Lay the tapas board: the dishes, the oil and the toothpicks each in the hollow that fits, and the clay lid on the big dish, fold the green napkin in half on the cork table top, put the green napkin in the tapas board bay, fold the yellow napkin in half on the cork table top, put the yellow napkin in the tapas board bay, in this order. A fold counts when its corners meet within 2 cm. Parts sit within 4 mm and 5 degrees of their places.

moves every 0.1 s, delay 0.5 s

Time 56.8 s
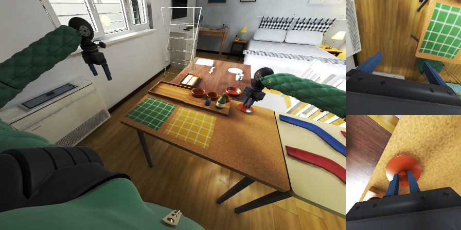C544 R627626401500600500536500407023e665560280 L402575405500600500587500451110e326565314

R492463502
R485458506
R473460512
R464471516
R458481519
R454487521
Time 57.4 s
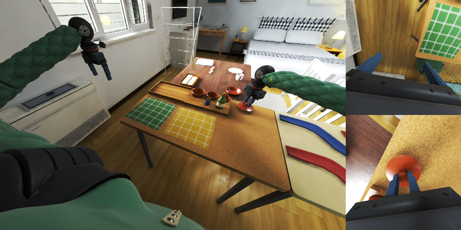C544 R627621401500600500536500407023e665556280 L402574405500600500587500451110e326565314

R453492521
R452492521
R454493520
R453493520
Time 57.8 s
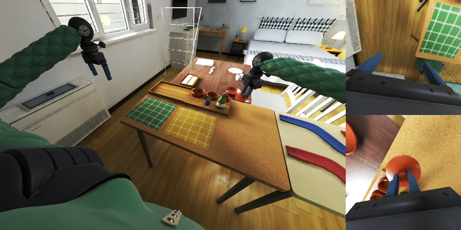C544 R618608405500600500536500407023e660550287 L402574405500600500587500451110e326565315

R454493520
R453492521
R454493520
R453495520
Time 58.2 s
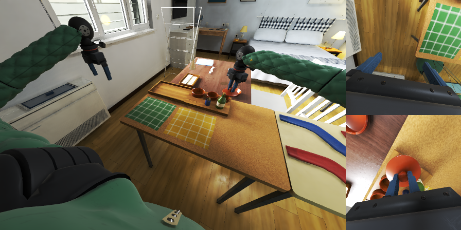C544 R598603415500600500536500407023e648548299 L402574405500600500587500451110e327565314

R453499520
R458504518
R471510512
R484514506
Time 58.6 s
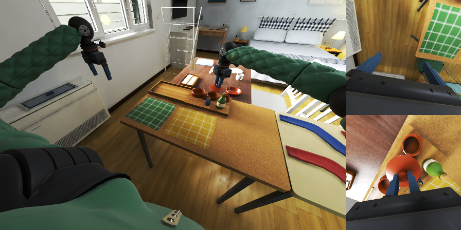C544 R576600426500600500536500407023e633547312 L402574405500600500587500451110e327565314

R495512502
R500507499
hold
hold
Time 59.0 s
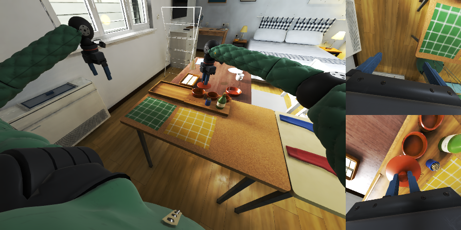C544 R556601435500600500536500407023e615547322 L403574405500600500587500451110e327564314

R500497499
hold
hold
hold
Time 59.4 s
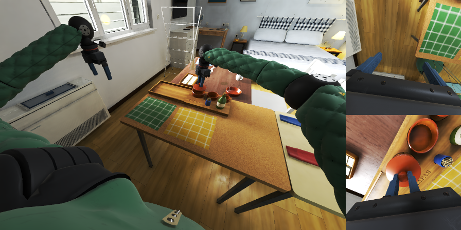C544 R552606437500600500536500407023e611550324 L403574405500600500587500451110e327564314

hold
R501497498
hold
hold
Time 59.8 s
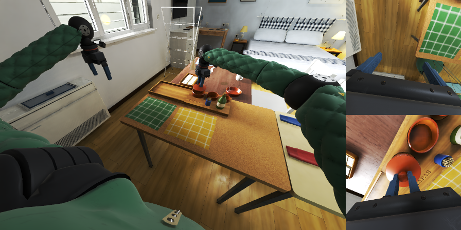C544 R551607437500600500536500407023e611550324 L403574405500600500587500451110e327564314

hold
R500505498
R499511498
R500513498
R500511498
R500509498
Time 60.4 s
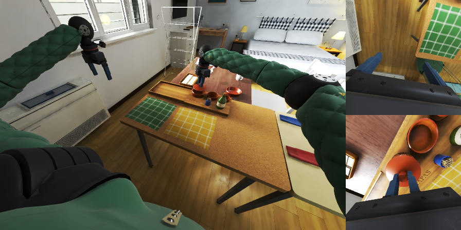C544 R552606437500600500536500407023e611550324 L403574405500600500587500451110e327564314

R500506499
R500503499
hold
hold
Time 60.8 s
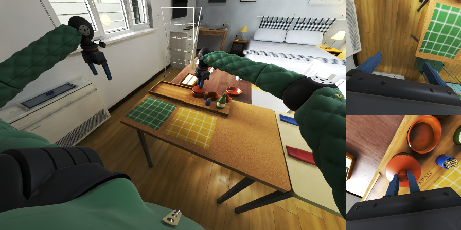C544 R551610437500600500536500407023e611552324 L403574405500600500587500451110e327564314

R500500498500500500511
hold
hold
hold
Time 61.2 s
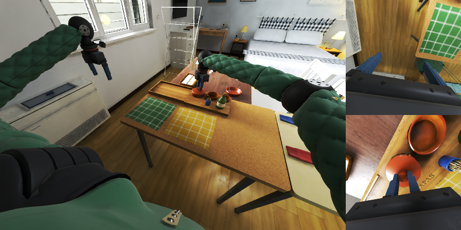C544 R551614437500600500536500407023e611554324 L403574405500600500587500451110e327564314

R501493498 L502500498500502500460
R501485498 L506504499500506500460e502501505
R500477498500501500500 L510508499500510500460e503501507
R498474497 L513510500500512500460
R492478491500503500500 L514512500500514500471
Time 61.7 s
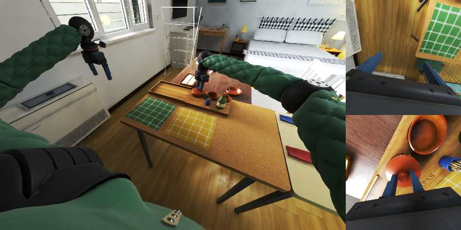C544 R551615437500600500536500407034e611554324 L403574405500600500587500451110e327564314

R483486483500507500500 L515513500501516500500
R476495477500510500507 L516514500501517500500
R474500475500511500500 L517514500500517500500
R474503475500511500500 L518515500500517500500
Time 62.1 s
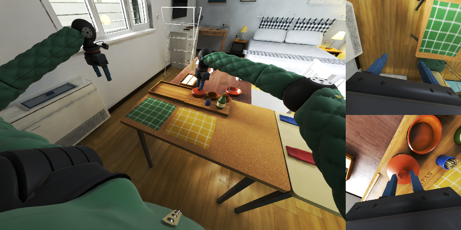C544 R551610437500600500535500406034e611552324 L405577405500600500583500444071e328565315

R473505474500511501500 L518516501500518500500e505497511
R473505475500510501500 L517515501500518500500e506497513
R473505475499510500500e492502503 L517515501500518500500
R473505475499511500500e492502503 L517516500500517500500
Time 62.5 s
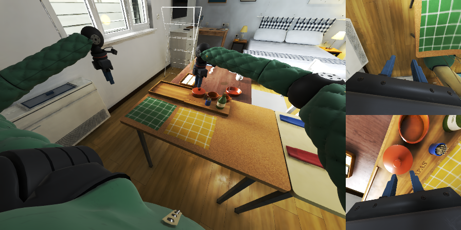C544 R544604431500600500526500404034e613548323 L411583406500600500568500426042e329564317

R473503475500511500500 L517515500501517499500e506491511
R473506474500511500500 L518515499500518499500e507496513
R473506475500511500500 L518516500500518500500
R474503476500511501500 L517515501501518500500
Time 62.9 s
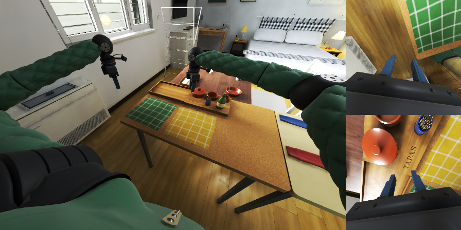C544 R533606421500600501510501401041e614549322 L419591407500600500546500411042e330563321

R474505474500511501500 L517516500500518500500
R474505474500510500500 L517515500500517500500
R474505475500510500500 L517515501500517500500
R473506475499511500500 L517517501500518499500
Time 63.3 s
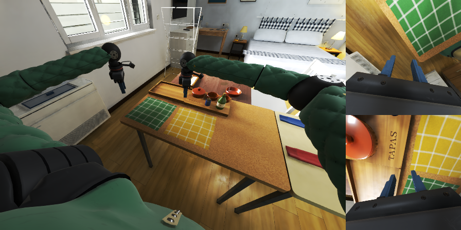C544 R521609410500600500494500400041e613550323 L426599407500600500521500402042e332561325

R472506474499511500500 L517517500501518499500
R473507475500511500500 L516517500501517500500
R474508475500511500500 L515517500500517500500
R478510479500509501500 L512516500500515500500
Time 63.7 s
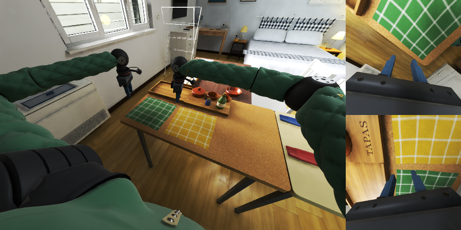C544 R509612400500600501478501403041e611551324 L433606408499600500494500400042e335556330

R487511487500506501500 L507513499500510500500
R493510492500504500500 L503509499500506500500
R498507496 L501504499
R500503498500501500500 L500501498501501499500
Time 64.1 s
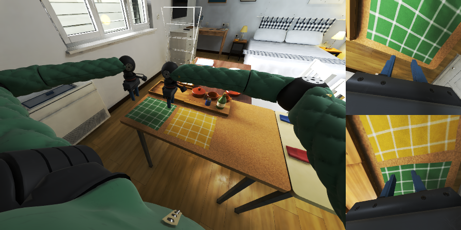C544 R497615390500600500462500408041e606553326 L441614409500600500468500405042e338551335

hold
L500498499500500500500
L501498499
hold
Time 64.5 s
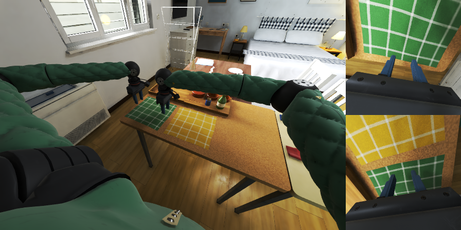C544 R490620384500600500453500412041e603556327 L444621409499600500453499412042e341548339

hold
hold
L500497497
R499499499 L500496497
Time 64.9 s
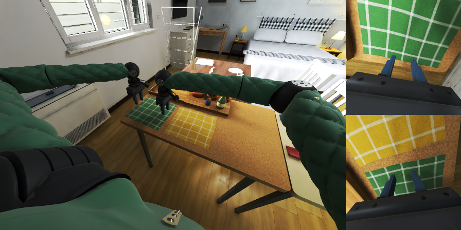C544 R490622384500600500451500413041e603556327 L444622409500600500452500412042e341549338

hold
hold
hold
R501505498 L500506499
R501512498 L500513499e505492506
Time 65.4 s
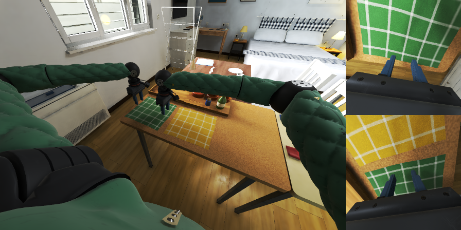C544 R490622384500600500452500413041e603556327 L444622409500600500452500412042e341548338

R501515499501499500500 L500517498e507489508
R500515500 L500516499
R500514499 L499514499
R500510498 L500509499
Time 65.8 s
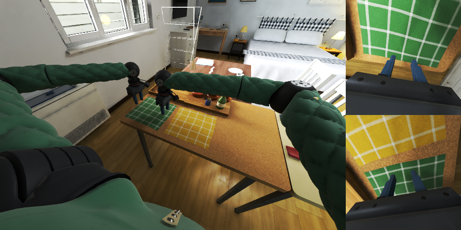C544 R490622384500600500452500413041e603557327 L444622409500600500452500412042e340549338

R500504498 L500504498
hold
hold
R500502499500500500490 L500501498500500500490
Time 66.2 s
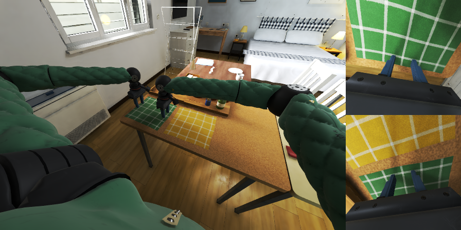C544 R490628384500600501452501412041e603560327 L444629409500600500452500412042e341547339

R500502499500500500490
R501502499500500500490
hold
L501501499500499500490
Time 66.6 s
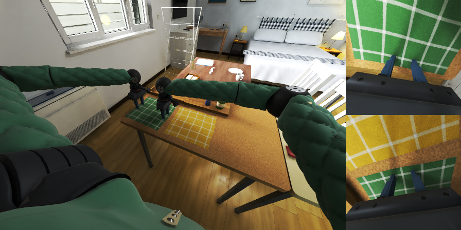C544 R490631384500600501452501412041e603561327 L444631409500600500452500412042e342546340

L500501499500499500490
L500501498
R500502498500500500490 L500501498500500499492
R500502498500500500490
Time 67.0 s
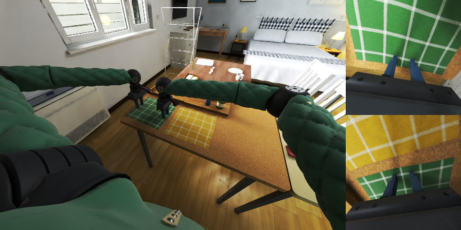C544 R490631384500600500452500412027e602561327 L444631409500600500452500412033e342546340

hold
hold
R501502499500500500493 L500501499500500500492
hold
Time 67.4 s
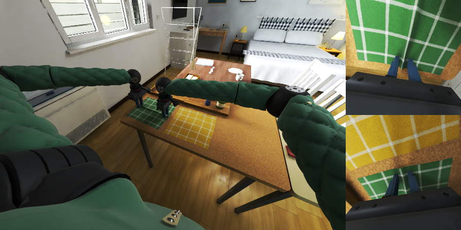C544 R490631384500600500452500412016e602561327 L444631409500600501452500412023e342546340

L500501499500500500503
hold
R500502498500500500495 L500501499500500500495
hold
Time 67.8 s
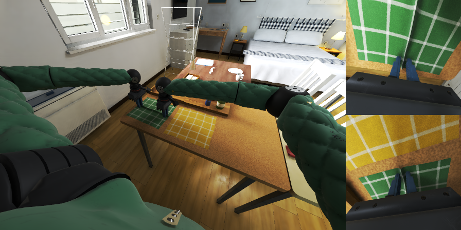C544 R490631384500600500452500412007e602561327 L444631409500600500452500412007e342547340

hold
hold
hold
hold
R500494497 L499494497
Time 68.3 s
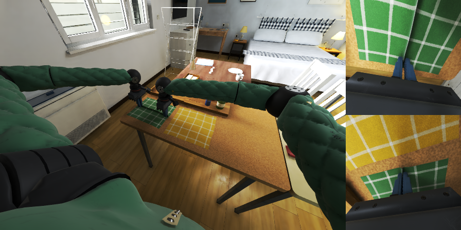C544 R490631384500600500453500412002e602561327 L444631409500600500452500412002e342546340

R499484495 L498484495
R497473491 L497472491
R494465486 L495464486
R492461482 L492462482
R490461479 L490462479
R489462478 L489462478
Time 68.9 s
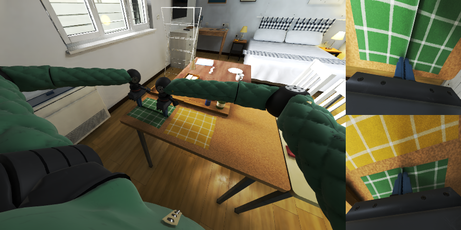C544 R490631384500600500453500412002e602561327 L444631409500600500452500412002e341547340

R489464478500500500500 L489463478
R490466479 L490466479
R492470482 L492470482500500500500e497510492
R497482492502500499500 L497482492502500499500e497503495
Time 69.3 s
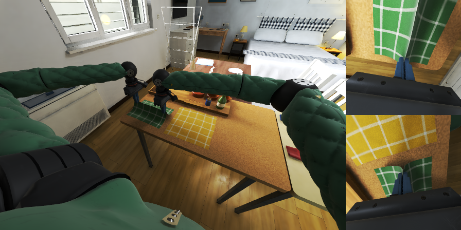C544 R487617379500600500453500412002e603554327 L441617404500600501452501412002e337554333

R503494503504500498500e495491501 L502494503504500498500
R509509514506500497500e496496501 L508509514505500497500
R513518522507500496500 L513518522506500497500
R514525525507500496500 L514525525507500497500
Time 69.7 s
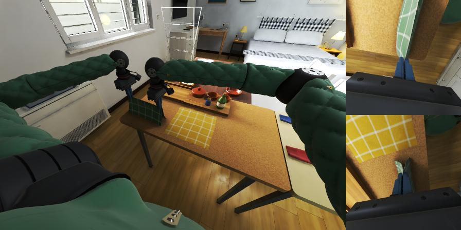C544 R483602370500600501453501412002e602545327 L437602395500600501452501412002e333565325

R514524525506500497500 L514525525507500497500
R513522522506500497500 L513522522507500496500
R512520520506500498500 L512519520506500496500
R511519518506500498500 L511518518505500497500
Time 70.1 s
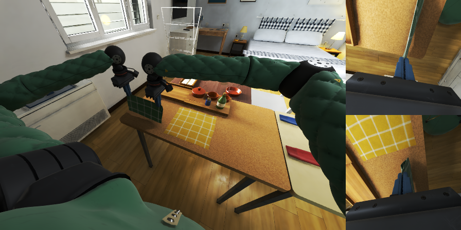C544 R483599371503600506453507412002e602541328 L437599396503600506452506412002e332565324

R511519519505500497500 L511519519505500497500
R511519520505500497500 L511519520506500497500
R511518519505500498500 L510519519506500497500
R511519519506500498500 L511519519505500497500
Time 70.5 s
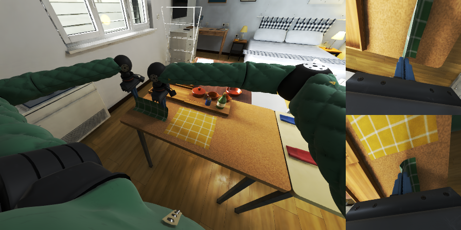C544 R489610382508599514453517413002e602543327 L443610407508599514453516413002e334559328

R511518518505500497500 L511517518505500498500
R510516516505500497500 L510516516505500498500
R508512514504500498500 L508513513504500498500
R505506507 L504506507
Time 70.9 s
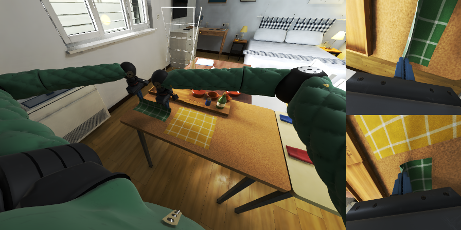C544 R493618390512597521454524414002e601546328 L447618415511597520454523414002e337553333

R502502501501500500500 L501502501501500499500
R500499499 L500499499
R499496498500500501523 L500496498500500500523
R500495498 L500495498
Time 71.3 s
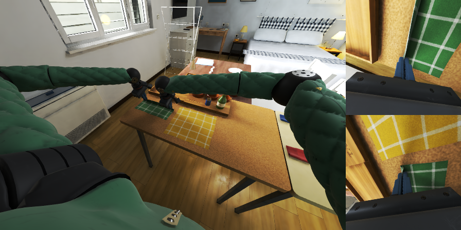C544 R498627399516595528455532417002e601548328 L452628424515595528455532417002e342546340

R501494499499500501536 L500493498499499501536
R501490499495500503500 L500490499494499503500
R501487499490500505500 L501487500489500506500
R503486502486500507500 L503486501486501508500
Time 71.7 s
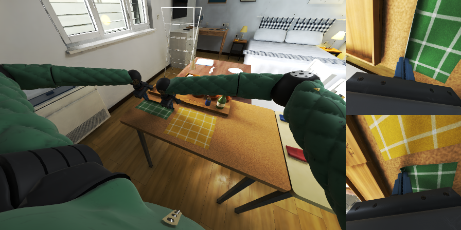C544 R500629402517594531456535418002e600549328 L453629427517594530455535418002e343545341

R502488503484500509500 L503487503485500508500e532468530
R502490504485500509500 L503489504485500508500
R503492504487499507500 L503492504487500507500
R502495501492499504500 L502494502492500504500
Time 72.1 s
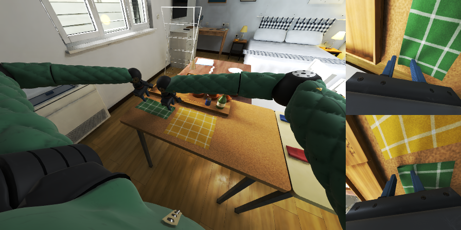C544 R500626401514595528455531416038e602549327 L453627426514595527455530416038e344543342

R500497499
hold
hold
R502506498501501500500 L501505498
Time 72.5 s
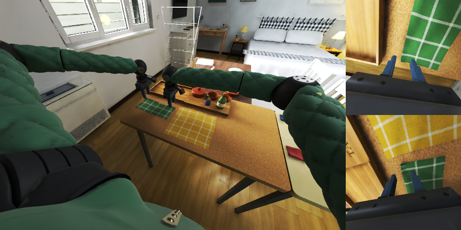C544 R500622403504600508453509412038e602553327 L454623428504600508453509412038e355530353

R503513498500502499500 L502512499
R503517498 L502516499501500500500
R501516498 L501515499
R501514498 L500513498
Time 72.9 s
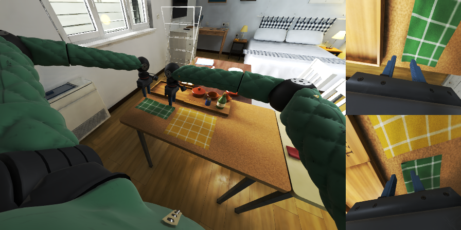C544 R501621403499600498453498412038e601555327 L454621429499600498453498412038e359526355

R500510498501500500497 L500509498500500500497e511496509
R499504497 L499505496
R499500495500500500490 L499500495500500501490
R498500495 L497500495
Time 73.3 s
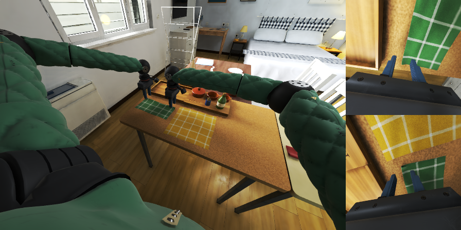C544 R501626403500600498452499412038e602557327 L455626429499600499452498412038e361526357

R498500496500500500492 L498500496501500500492
R498500495 L497500494
R498500495 L498500494
hold
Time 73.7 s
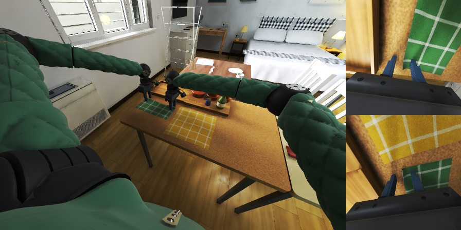C544 R501631403500600499452499412035e602560327 L455631428499600499452499412035e362526358

hold
R500500498500500501494 L499500498499500500494
hold
L500499498
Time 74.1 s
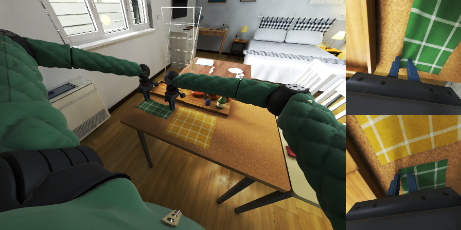C544 R500631402500600499452499412019e602560327 L454631427499600500452499412019e361526357

R500497499 L500496498
R500494498 L500494498
R500494498 L500494498
hold
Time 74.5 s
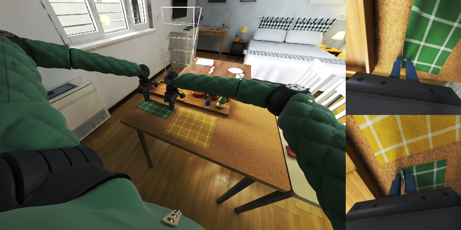C544 R500631401500600499452498412014e602560327 L454631426499600499452499412014e360527357

L501497498
R501498499501500500487 L501498499500500500486
L500498499
hold
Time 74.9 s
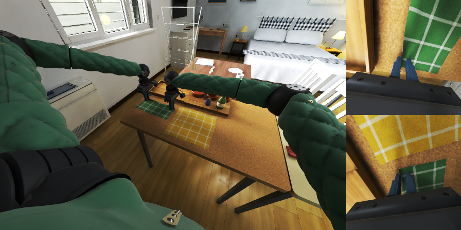C544 R500630401499600498452498412013e602560327 L454630426499600499452498412014e360527356

hold
hold
hold
R500491499 L501491499
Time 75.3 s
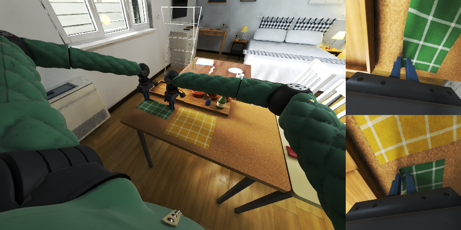C544 R500630401499600499452498412013e602559327 L454630426499600499452498412014e360526356

R501481500 L501481500
R502469500 L501470500
R502461500 L502461500
R502455501 L502454500
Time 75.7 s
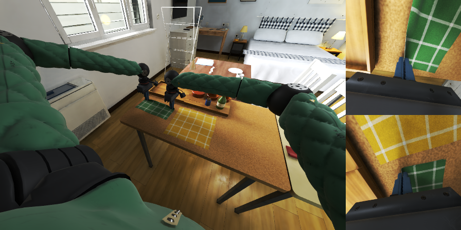C544 R500629401499600499452499412002e603559327 L454629426499600498452498412002e360526356

R503452503 L502451502e502491499
R506452507 L505452506
R510456514500499499500 L509456512500499500500
R517468524500498499500 L516468521501498500500
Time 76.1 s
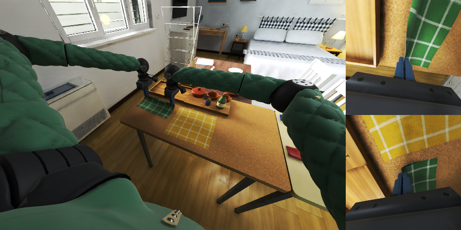C544 R500622401499600499452499412002e603555326 L454622426499600499452498412002e359525354

R523482533501498499500 L521481530502498500500
R525498538503498499500 L523498535503498499500
R523509538504498498500 L522509536504499498500
R519518535505499498500 L518518533505499497500
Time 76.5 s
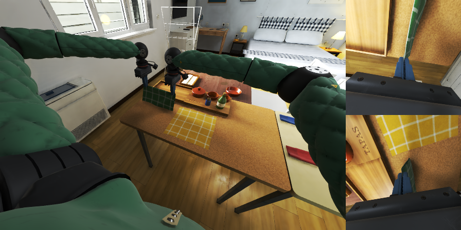C544 R502600404499600499452499412002e603545326 L456600429499600499453499412002e358521353

R516523529506500497500 L515523528506500497500
R513523524506500497500 L512523524506500497500e523511520
R511521521506500498500 L511520522506500498500e521512518
R511522521505500498500 L511521521505500498500e524508518
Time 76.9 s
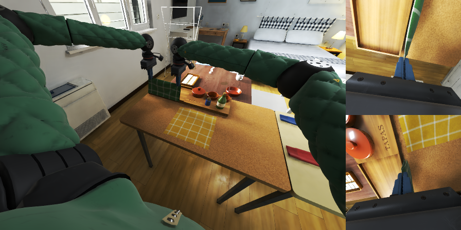C544 R512595419501600501455501411002e601541327 L465595443500600501455501411002e369511359

R512521521505500498500 L511521520505500497500e530499518
R512521521505500498500 L510521521505500497500e529500517
R512521520505500498500 L511519521505500498500e528508518
R511520520505500497500 L511520521505500498500e532505518
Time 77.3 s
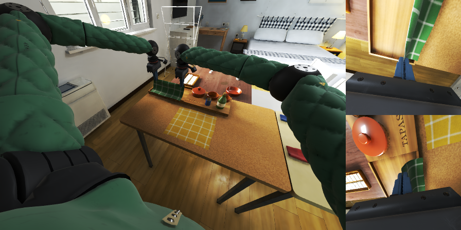C544 R518605432505600508455509411002e597544328 L471605455504600508456509411002e379512366

R510520521505500497500 L510520520505500498500e532505517
R510517518505500498500 L509517518505500498500e527510516
R508514514504500499500 L507514514504500498500
R505507507503500499500 L504506507
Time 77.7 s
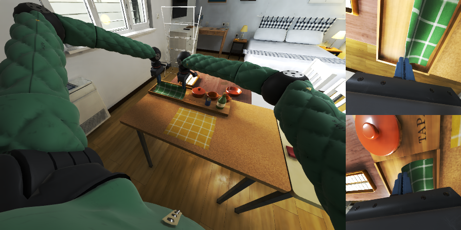C544 R523615441507599514455516412002e593549329 L476615465507599515456516412002e388511371

hold
hold
hold
R501498499500500500523 L501499499500500500523
